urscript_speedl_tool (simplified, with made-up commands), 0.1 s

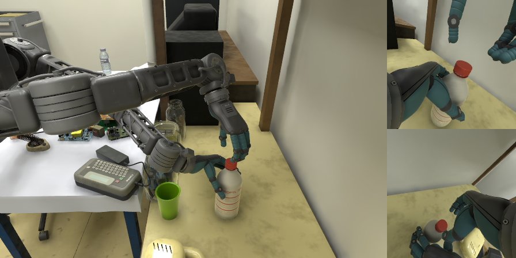R 107 413 557, -1 100 0, 54 0 -84, 56, tips 15 12 124, 21 82 126, 4 82 125, -12 83 122. L 109 544 558, 66 64 -40, -52 0 -85, 92, tips 15 7 124, 21 -100 125, 4 -100 125, -12 -101 122. Camera 670, 0 53 85, 100 0 0

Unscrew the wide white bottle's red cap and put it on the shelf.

right: speedl(in_tool([0.000, 0.000, 0.011, 0.00, 0.00, 0.19]), a=5)
right: rq_move(106)
right: set_thumb([0.000, 0.000, 0.000])
right: set_index([0.000, 0.000, 0.000])
right: set_middle([0.000, 0.000, 0.000])
right: set_ring([0.000, 0.000, 0.000])
left: speedl(in_tool([-0.009, 0.001, -0.008, 0.00, 0.00, 0.00]), a=5)
left: rq_move(25)
left: set_thumb([0.001, -0.062, 0.001])
left: set_index([0.000, 0.049, 0.000])
left: set_middle([0.001, 0.058, 0.000])
left: set_ring([0.000, 0.048, 0.000])
